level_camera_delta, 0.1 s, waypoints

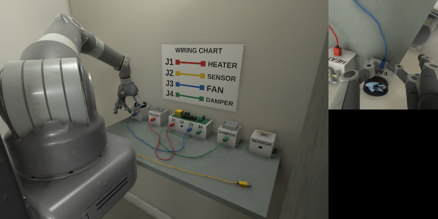R -196 394 1052, 9 99 14, -94 4 35, 17, tips 0 -22 175, 30 101 174, 0 18 177, -30 103 173. Base. Camera 467, -1 35 94, 100 2 0

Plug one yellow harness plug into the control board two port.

R490479481500487500504t500499501i500516489m500502501r500515489 B500500500
